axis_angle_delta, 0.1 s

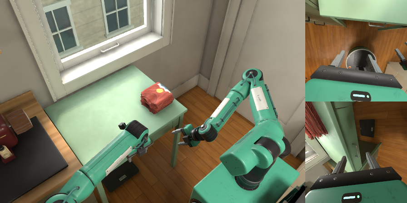R 470 -114 802, 65 29 -70, -73 -1 -68, 64. L 458 164 944, 10 -3 -99, -9 -100 2, 71. Base. Camera -13 468 1912, 52 -43 -74, -64 -77 1

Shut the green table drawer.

right position: -0.3 -1.9 2.0; rotation: -0.40 0.82 -0.40 3.7
left position: 0.0 0.0 0.1
base: 0.0 0.0 0.0
